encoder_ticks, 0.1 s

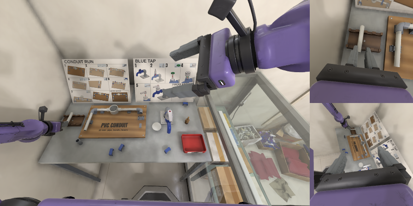R joints 143 61 83 128 111 59 -32, 371 -36 495, 37 73 -58, 91 -17 37, 94. L joints 152 58 -26 106 -15 11 125, 473 547 52, 61 12 -78, 3 -99 -12, 23. Torso joints 828. Base. Camera 127 3 677, 64 2 -77, 2 -100 0
3677,2739,2990,3503,3310,2716,1681,94,3782,2713,1747,3255,1877,2175,3466,23,828,0,0,2048

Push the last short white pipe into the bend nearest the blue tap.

3677,2739,2990,3503,3310,2717,1680,94,3777,2724,1748,3239,1880,2172,3450,23,828,0,0,2048
